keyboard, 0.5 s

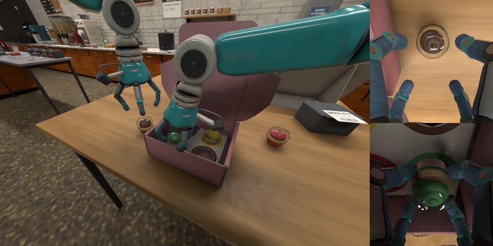R -27 241 265, -22 97 12, -94 -18 -30, 52, tips 0 -33 123, 33 0 123, 0 32 123, -33 0 123. L -138 181 351, 0 100 1, -95 0 -33, 73, tips 0 43 123, 43 0 123, 0 -43 123, -43 0 123. Base. Head 5 36. Camera 1151, 0 58 81, 100 0 0

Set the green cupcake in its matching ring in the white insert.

R> f2 z10 thumb 0 -11 2 index 13 1 2 middle 0 14 2 ring -13 1 2
